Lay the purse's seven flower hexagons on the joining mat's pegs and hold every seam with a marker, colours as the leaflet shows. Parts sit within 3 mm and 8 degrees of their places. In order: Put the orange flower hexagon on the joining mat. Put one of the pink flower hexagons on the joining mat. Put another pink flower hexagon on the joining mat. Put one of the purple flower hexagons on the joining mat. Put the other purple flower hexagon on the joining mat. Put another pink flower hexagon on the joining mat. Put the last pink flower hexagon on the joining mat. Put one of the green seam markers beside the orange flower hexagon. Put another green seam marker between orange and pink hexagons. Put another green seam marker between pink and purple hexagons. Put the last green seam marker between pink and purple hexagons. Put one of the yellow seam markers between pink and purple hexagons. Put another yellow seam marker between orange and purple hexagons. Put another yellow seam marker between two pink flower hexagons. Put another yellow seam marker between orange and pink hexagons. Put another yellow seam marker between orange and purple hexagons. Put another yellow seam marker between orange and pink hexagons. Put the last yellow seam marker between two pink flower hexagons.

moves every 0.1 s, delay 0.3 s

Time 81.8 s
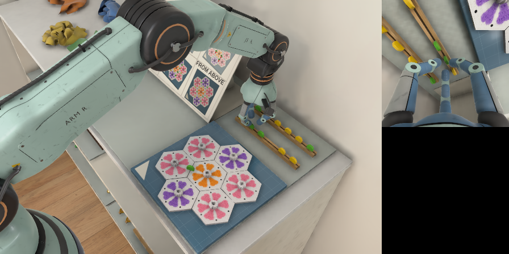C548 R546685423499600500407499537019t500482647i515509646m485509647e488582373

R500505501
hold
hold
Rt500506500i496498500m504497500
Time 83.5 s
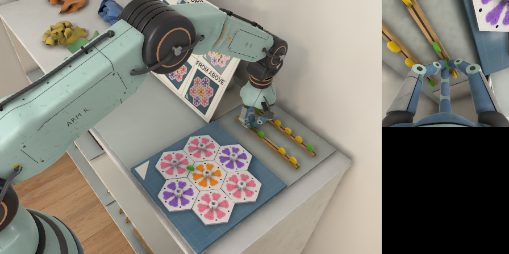C548 R546685423499600500407499536005t500492646i511507647m492504645e488582373

R477495458500511502500
R476500456499512502500m505501498
R475500456499512502500
R475500456499511502500
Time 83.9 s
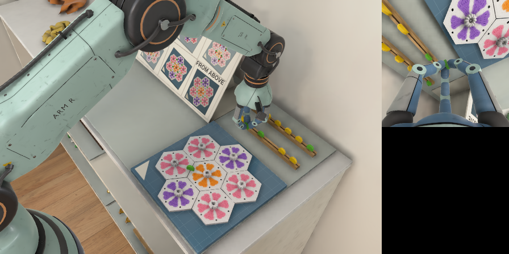C548 R538679408497600500412498548005t500492646i511507647m492504645e484565365

R475500456499511502500i491493495m505501499
R475500455499512503500
R475500456498512503500
R477503459498511502500
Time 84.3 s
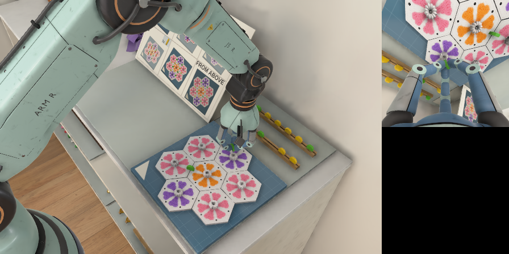C548 R527679389495600500422496563005t500492646i511507647m492504645e479552356

R480507463499509502500
R486513475499506502500
R494516488499503501500
R498511496
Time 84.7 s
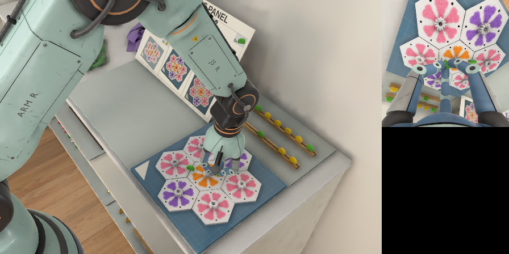C548 R516681369492600500435495576005t500492646i511507647m492504646e477546348

hold
hold
hold
R500501500t501504498i491493494m504502499
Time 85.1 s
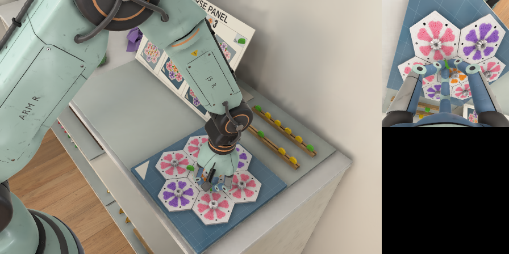C548 R515685367491600499436495577005t500492646i511507647m492504646e479547348

R500502500499501500500
R500503500
R500504500
R500505500
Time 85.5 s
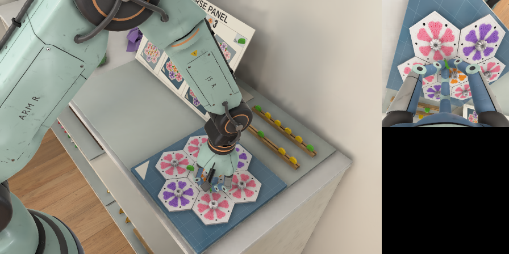C548 R515685367491600499436495577005t500492646i511507647m492505646e479548349

R500504500500501500500
R500502500
R500501500
hold
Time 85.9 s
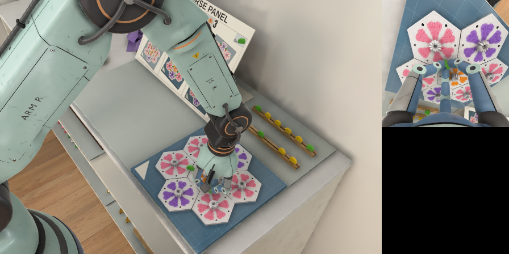C548 R514687367491600498437496578005t500492646i511507647m492505646e480549349

hold
Rt501503499i493494496m503501499
Rt500501500i498498499m501500500
Rt500499500i501501500m499501500
Rt500497500i503501500m497502500
Rt500494500i504502500m495503500
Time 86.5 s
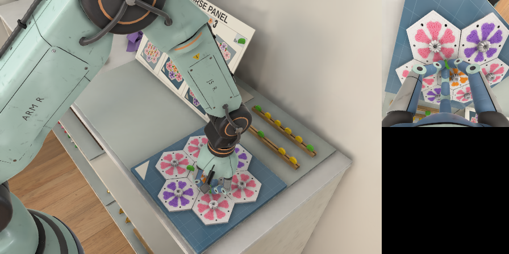C548 R514687367491600498437496578005t500492646i512507647m492505646e480549349

Rt500491500i505503499m494504500
Rt500491500i502501499
Rt500492500i499500499
R500499500i498499500
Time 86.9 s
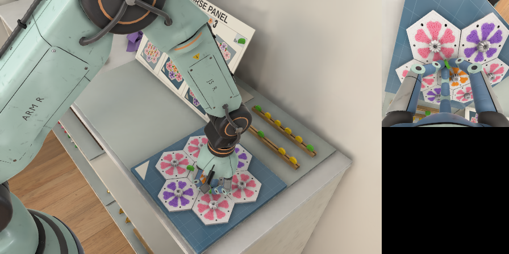C548 R514687367491600498437496578013t500488646i515509647m489506646e480549349

R500490500m499500501
R502481503501499499500t500501501
R513482517501495499500t500503500
R524487531501491499500t500503500
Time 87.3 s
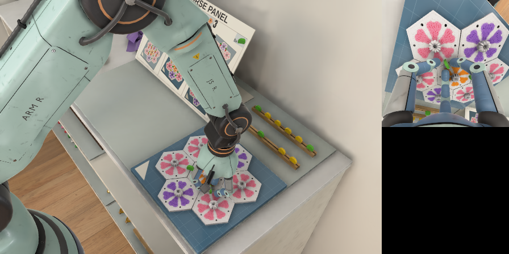C548 R514686367491600498437496578022t500479646i516509646m485509646e479548349

R531494539501489499500t500502500
R533499542501487498500
R534501543501487498500
R534500543501487498500
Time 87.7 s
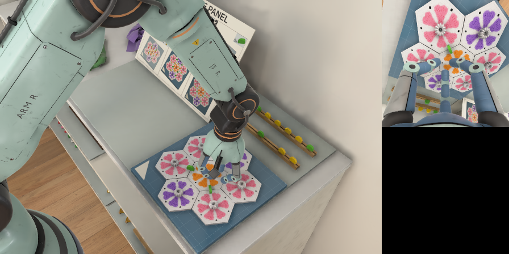C548 R522679376493600499430496572020t500481646i515509646m484509647e479550352

R533500543501487497500
R533501542501487497500
R533502542501487498500
R531504539501488498500
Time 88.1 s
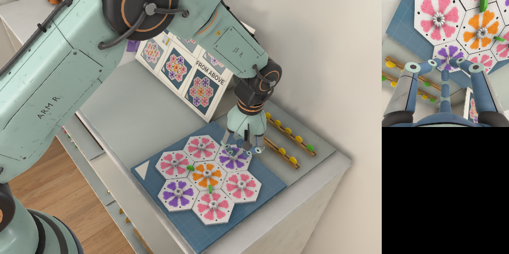C548 R537679395495600499417497556020t500482647i515509646m484509647e485562361

R522510527501492498500
R512515515501496498500
R505511506
hold
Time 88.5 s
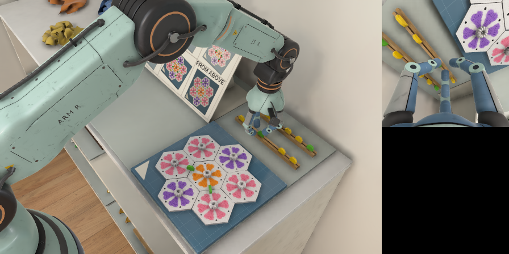C548 R550681413498600499408499540020t500482647i515509646m484509647e490579368

hold
hold
R500506499500498500500
R500511499
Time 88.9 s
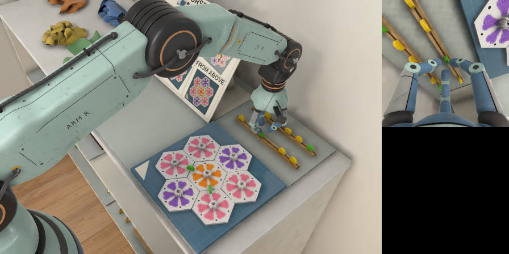C548 R553684415499600499408500538020t500482647i515509646m484509647e491582369

R500511500500499500500
R500508500
R500505500
hold
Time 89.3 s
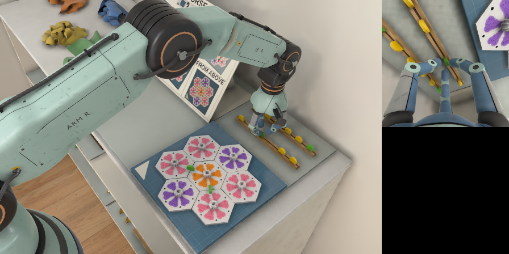C548 R552688415499600499407500536020t500482647i515509646m484509647e491584370

hold
hold
Rt500505500i496498500m505497500
hold
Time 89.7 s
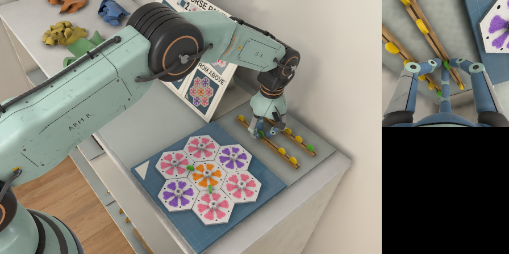C548 R552689415499600499407500536020t500482647i515509646m485509647e492584370

Rt500505500i496497500m505497500
Rt500505500i496497500m506497499
Rt500505500i500499500m506497499
Rt500502499i497498499m503499499
Rt500504497i492495495m505498496
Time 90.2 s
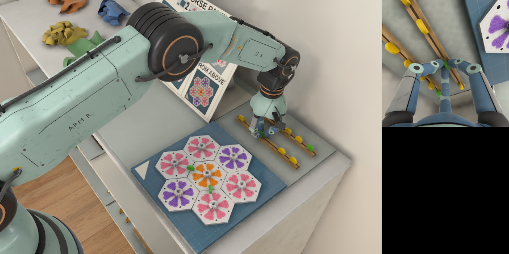C548 R552689415499600499407500536009t500488647i512507647m490506647e492584370

Rt500504497m507497495
R500495500t500505497i491495495m507497496
R500487500t500504498i492495496m506499498
R495480495500498500500
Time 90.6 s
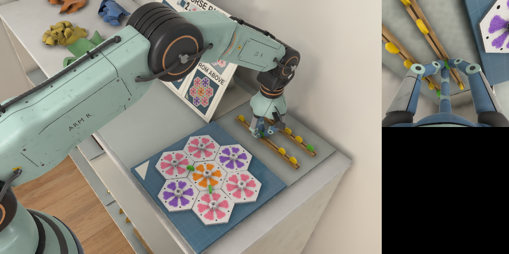C548 R552689415499600499407500536004t500491646i511506647m493503645e492584370

R487476486500496500500
R480480477499493501500
R472489468499490501500
R468498465499490501500
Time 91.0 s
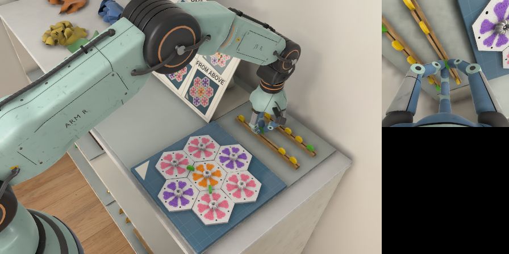C548 R550682412499600499406500533004t500491645i512506647m493503646e489576368

R468499464498490501500
R467500463498489502500
R467500462498489502500
R467500462498489502500
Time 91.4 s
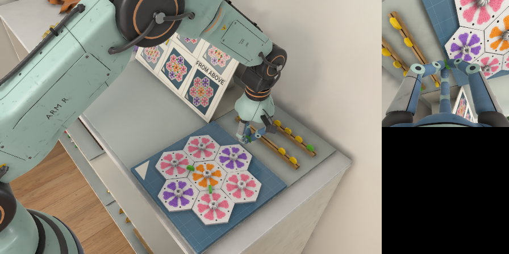C548 R537679397499600498402499519004t500491645i512506647m493503646e483559361

R467500463498489502500
R468500464498489501500
R468500463499489501500i491495496m506500498
R469502465499490502500
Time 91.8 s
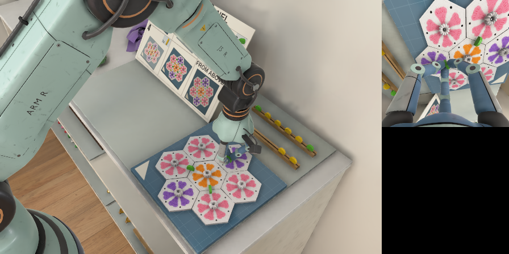C548 R522679381497600496400497502004t500491645i512506647m493503646e477549354

R471506467498491502500
R477511475498492502500
R488515487
R495514494
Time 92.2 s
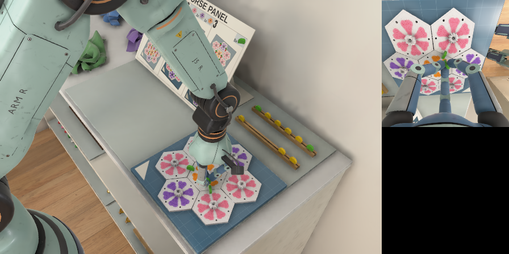C548 R508680365496600494401495486004t500491645i512506647m493503646e472542348

R499506498500499500500
R500501500
hold
hold
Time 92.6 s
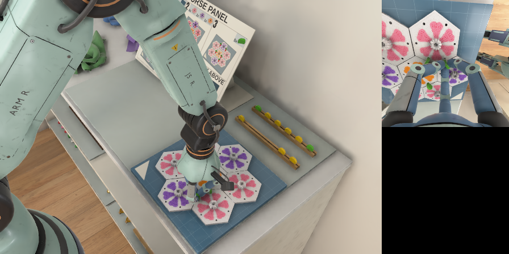C548 R505685361496600493402495482004t500491645i512506647m493503646e474543348

R500501500498502501500
R500502500497503501500t500503499i491494495m506501498
R501503500
R500504500
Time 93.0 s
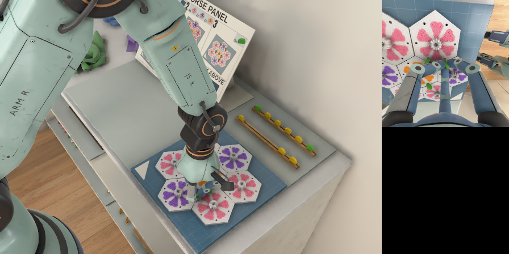C548 R505685361495600492402494483004t500491645i512506647m493503646e474544349

R500504500500501500500t500504498i491496495m506498496
R500504500500502500500
hold
R500501500
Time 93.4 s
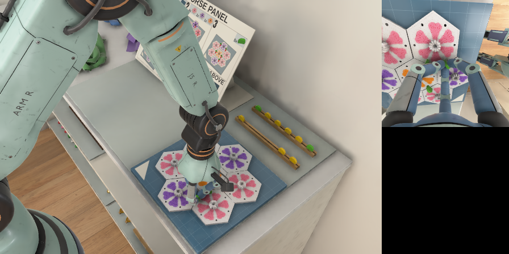C548 R505686361495599490401493485004t500491646i512506647m493503646e475545350

hold
hold
hold
hold
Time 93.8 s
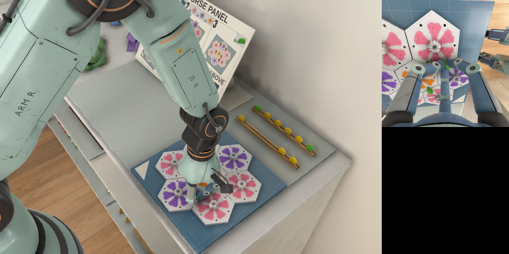C548 R505687361494599491401493486004t500491646i511506647m493503645e476545350

hold
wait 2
Ri492495496m506499498
Rt500502499i496498498m503500499
Rt500499500i501500500m500500499
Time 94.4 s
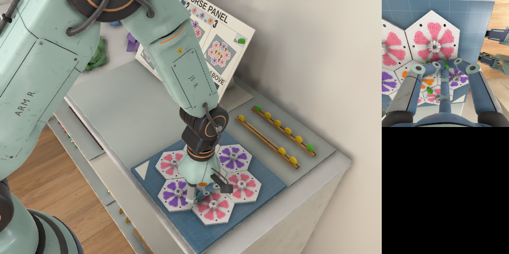C548 R505687361494599491401493486004t500491646i511506647m493503645e476545350

Rt500497500i502501500m498501500
Rt500495500i503502500m496502500
Rt500493500i504502499m493505500
Rt500493501i502502500m494505501
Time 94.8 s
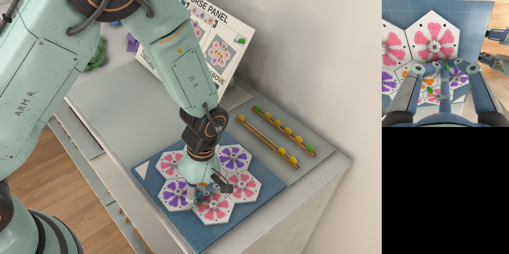C548 R505687361494599491401493486006t500490646i513507647m492503645e476545350

Rt500494501i500501500
hold
R500495500t500496502
R500486500
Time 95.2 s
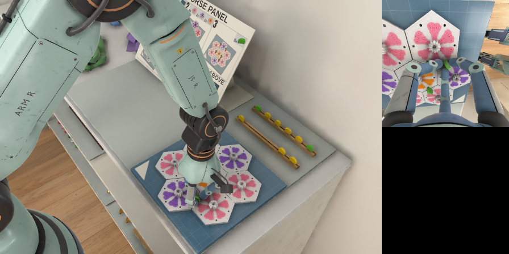C548 R505687361494599491401493486018t500484646i516509647m486507646e476545350

R510482505501502500500t500501501
R525484512502505498500t500503500
R536490518502506497500t500503499
R542496521502508497500
